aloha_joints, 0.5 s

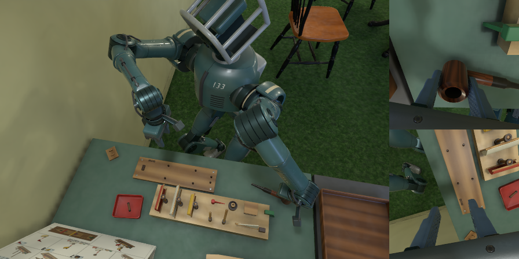R joints 120 3 -89 80 121 -97 137, 387 67 262, -2 1 -100, 84 54 -1, 45. L joints 138 13 115 128 41 40 -77, 147 477 49, -19 -10 -98, 40 -91 2, 40. Torso joints 253. Base. Camera 544 471 962, -31 -43 -85, -76 65 -5
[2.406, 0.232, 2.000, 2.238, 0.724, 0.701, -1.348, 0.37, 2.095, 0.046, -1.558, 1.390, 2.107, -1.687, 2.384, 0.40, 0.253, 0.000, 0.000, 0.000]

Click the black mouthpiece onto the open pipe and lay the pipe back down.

[2.400, 0.255, 2.017, 2.236, 0.738, 0.674, -1.355, 0.27, 2.095, 0.045, -1.558, 1.389, 2.107, -1.688, 2.384, 0.40, 0.253, 0.000, 0.000, 0.000]
